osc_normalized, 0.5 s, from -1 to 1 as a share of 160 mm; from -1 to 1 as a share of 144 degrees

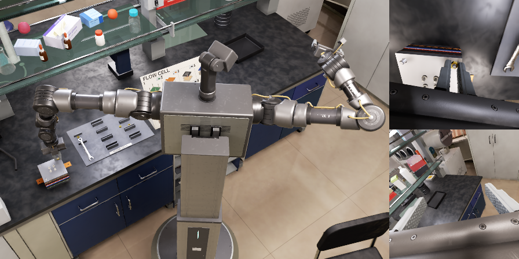R 404 -540 644, 93 -22 -29, -28 -94 -18, 110. L 132 730 87, 0 0 -100, 42 -91 0, 13. Base. Camera -1045 56 1710, 65 -1 -76, 3 -100 3

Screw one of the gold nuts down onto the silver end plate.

[0.000, 0.000, 0.000, 0.000, 0.000, 0.000, -1.00, -0.003, 0.000, -0.001, 0.003, 0.002, -0.235, 0.78, 0.000, 0.000, 0.000]
